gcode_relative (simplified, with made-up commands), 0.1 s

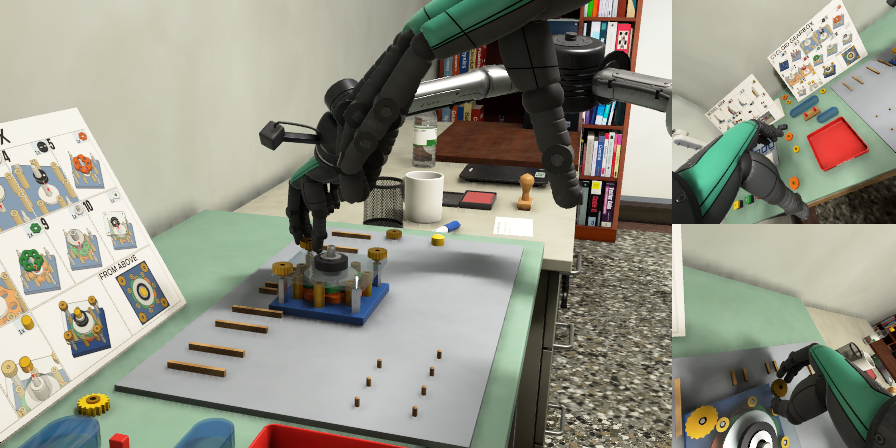R 660 -277 80, -1 -1 -100, 61 -79 0, 27, tips 14 25 124, 23 68 125, 6 67 125, -9 40 58, -22 39 53. L 423 293 307, 0 0 -100, -100 0 0, 96, tips 15 12 123, 21 -106 124, 4 -106 125, -13 -107 122, -28 -104 102. Base. Camera 401 732 408, 21 -94 -28, -98 -22 1

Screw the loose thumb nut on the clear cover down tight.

T1 G91 G1 X-0.6 Y0.3 Z0.3 A-0.1 B0.0 C11.6 S27.1
T1 M100 (thumb) 0.0 2.0 1.0
T1 M100 (middle) 0.0 -1.0 1.0
T1 M100 (ring) -1.0 0.0 4.0
T1 M100 (little) 0.0 0.0 5.0
